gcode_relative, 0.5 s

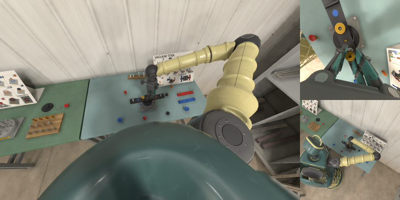R 518 -319 146, 0 0 -100, 54 -84 0, 24. Base. Head -33 57. Camera 109 -39 802, 46 -30 -84, -54 -84 0

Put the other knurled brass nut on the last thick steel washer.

G91 G1 X0.6 Y0.6 Z-7.1 A0.0 B0.0 C0.0 S0.0
